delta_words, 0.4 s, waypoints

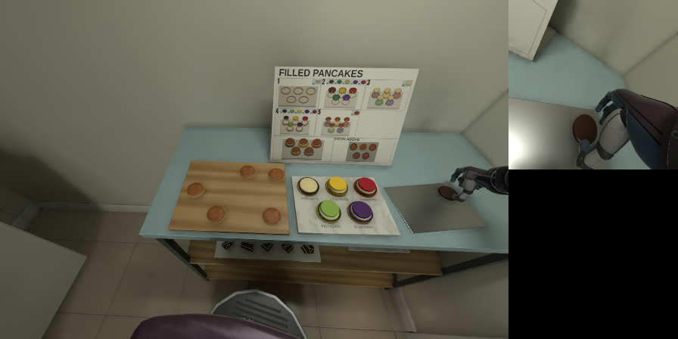R 593 477 312, -1 100 0, 49 0 87, 35, tips 13 7 93, 13 72 94, 5 37 62, -9 33 55, -18 33 50. Base. Camera 507, 0 77 63, 100 0 0

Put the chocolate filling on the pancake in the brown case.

R right 4 down 10 away 1 cw 1 open 1t500500500i500500500m500500500r500500500l500500500 B500500500
